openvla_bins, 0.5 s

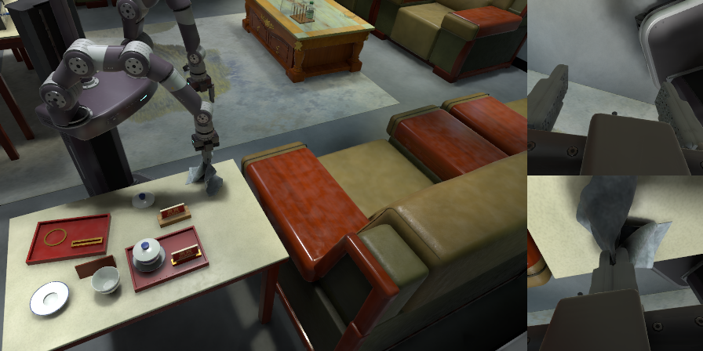R -228 -66 1370, -6 70 71, -91 25 -33, 4. L -279 -327 1525, -4 71 71, -84 36 -41, 94. Base. Camera 1692, 5 -70 -71

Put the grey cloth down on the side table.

141 191 143 128 128 128 0 128 128 128 128 128 128 255 128 128 128
